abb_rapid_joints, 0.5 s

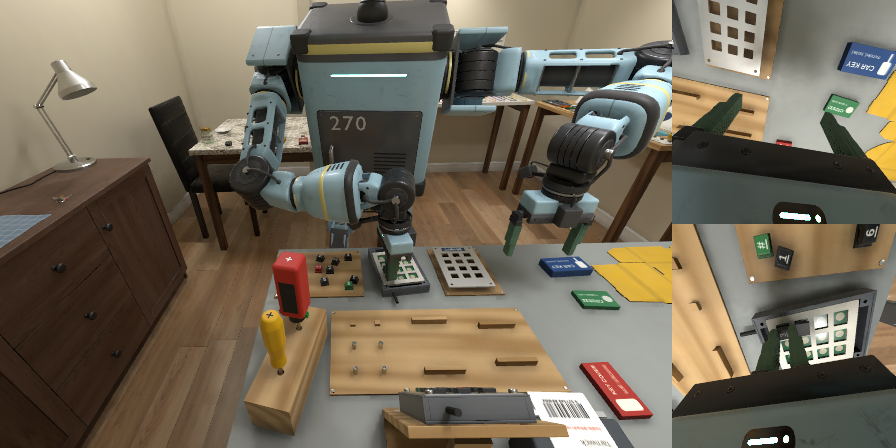R joints 73 1 -83 92 56 -96 -20, 352 81 37, 0 1 -100, -96 -29 0, 13. L joints 125 79 -124 128 82 -74 59, 344 370 127, 1 -1 -100, -17 99 -1, 110. Torso joints 476. Base. Camera 901 62 510, -83 -16 -53, -17 98 -3
T_ROB_R: MoveAbsJ [72.6,0.7,-82.8,92.3,55.8,-96.2,-19.6], vmax, fine, tool0;
T_ROB_R: g_MoveTo 13.3;
T_ROB_L: MoveAbsJ [124.5,78.9,-124.3,127.7,81.7,-73.8,58.6], vmax, fine, tool0;
T_ROB_L: g_MoveTo 110.0;
Set_torso [475.5];
Set_base [0.0,0.0,0.0];

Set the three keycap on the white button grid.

T_ROB_R: MoveAbsJ [73.4,0.6,-82.3,93.3,56.4,-97.8,-18.9], vmax, fine, tool0;
T_ROB_R: g_MoveTo 10.3;
